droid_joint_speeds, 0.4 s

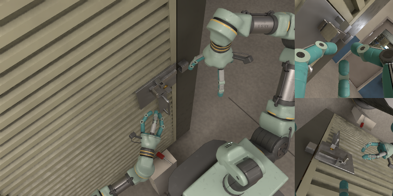R joints 150 40 -101 101 -93 139 101, 322 -208 1378, 0 0 -100, 0 100 0, 142, tips 0 -82 147, 71 41 147, -71 41 147. L joints 60 44 -96 136 -38 -51 -78, 434 -12 1119, 61 -78 17, -31 -3 95, 26, tips 0 21 147, 18 -11 147, -18 -10 147. Torso joints 424. Camera 29 224 2176, 41 -22 -89, -62 -78 -10

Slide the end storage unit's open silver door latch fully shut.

[0.00, 0.00, 0.00, 0.00, 0.00, 0.00, 0.00, 0.00, 0.000, 0.000, 0.000, 0.000, 0.000, 0.000, 0.000, 0.000, 0.000, -0.25, -0.56, 0.21, 0.07, 0.80, -1.22, -0.55, 0.82, 0.000, 0.000, 0.000, 0.000, 0.000, 0.000, 0.000, 0.000, 0.000, 0.000]
